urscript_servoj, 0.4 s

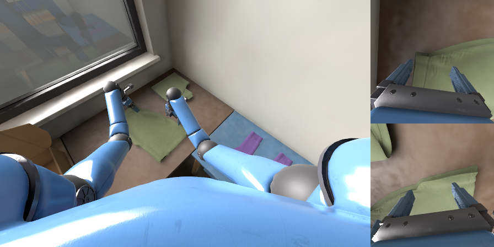R joints -29 29 82 4 -108 -105, 536 55 71, 1 8 -100, -70 -71 -7, 94. L joints 16 34 71 10 -95 119, 654 344 64, 22 -12 -97, -72 -69 -8, 94. Torso joints 652. Base. Camera 97 -2 761, 50 -2 -87, -4 -100 0
servoj([-0.5090, 0.5061, 1.4251, 0.0686, -1.8806, -1.8349]) # right
rq_move(1) # right
servoj([0.2867, 0.5868, 1.2434, 0.1765, -1.6516, 2.0710]) # left
rq_move(0) # left
set_torso([0.652])
set_base([0.000, 0.000, 0.0000])

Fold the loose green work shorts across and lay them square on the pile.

servoj([-0.5017, 0.5781, 1.3011, 0.1116, -1.8694, -1.8778]) # right
servoj([0.2948, 0.3998, 1.5929, 0.1578, -1.7911, 2.1209]) # left
set_base([0.000, 0.000, -0.0003])
